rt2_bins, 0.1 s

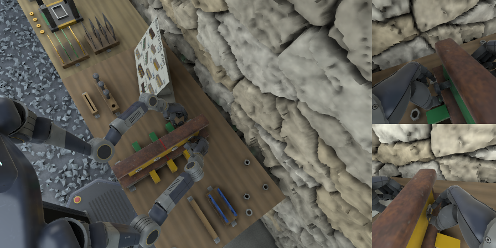R 656 -37 89, -1 71 -71, 100 0 -1, 6, tips 15 32 124, 16 63 125, 6 44 74, -10 40 65, -22 39 59. L 656 74 90, 1 -44 -90, -100 -1 0, 24, tips 15 -20 125, 15 -74 126, 6 -44 74, -10 -40 66, -22 -39 59. Base. Camera 321 -341 1286, 27 30 -91, 83 -55 7

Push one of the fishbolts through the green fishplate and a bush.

0 128 128 128 128 128 128 255 128 127 129 127 129 129 128 128 128 128 128 128 128 128 127 128 128 128 128 128 128 204 129 124 128 128 132 128 128 128 128 128 128 128 128 128 128 128 128 128
